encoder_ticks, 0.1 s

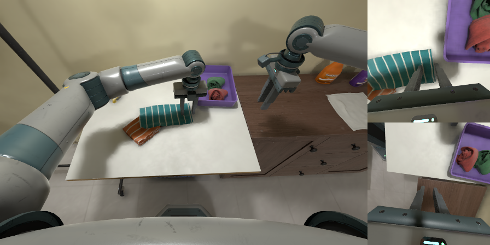R joints 86 56 -88 116 88 -90 -33, 537 -308 968, -1 0 -100, 100 3 -1, 29. L joints 69 11 -81 87 68 -96 83, 591 -20 843, -1 5 -100, 14 -99 -5, 41. Torso joints 732. Base. Head 0 56. Camera 126 -2 1445, 56 0 -83, 0 -100 0
3024,2690,1052,3362,3044,1021,1674,29,2828,2168,1124,3042,2823,957,2990,41,732,0,0,2048,2048,2685

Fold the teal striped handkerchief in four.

3025,2689,1052,3362,3045,1020,1675,29,2825,2179,1124,3052,2822,956,2989,31,732,0,0,2048,2050,2683
